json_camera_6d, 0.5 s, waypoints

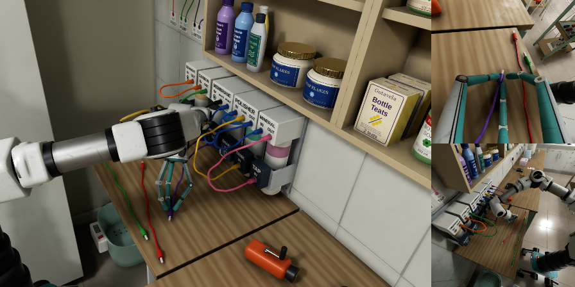R -143 198 1061, -9 99 -11, -98 -8 16, 18, tips 0 -16 198, 12 7 198, -13 7 198. Base. Camera 780, 8 -84 -54
{"arm": {"position": [-0.143, 0.198, 1.061], "rotation": [-0.153, -0.121, -0.981, -0.984, -0.077, 0.163], "gripper": 0.018, "thumb": [0.000, -0.016, 0.198], "index": [0.012, 0.007, 0.198], "middle": [-0.013, 0.007, 0.198]}, "base": [0.000, 0.000, 0.000]}

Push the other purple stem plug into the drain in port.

{"arm": {"position": [-0.150, 0.227, 1.070], "rotation": [-0.153, -0.121, -0.981, -0.984, -0.078, 0.163], "gripper": 0.000, "thumb": [0.000, -0.008, 0.197], "index": [0.001, 0.001, 0.196], "middle": [-0.003, 0.002, 0.196]}, "base": [0.000, 0.000, 0.000]}
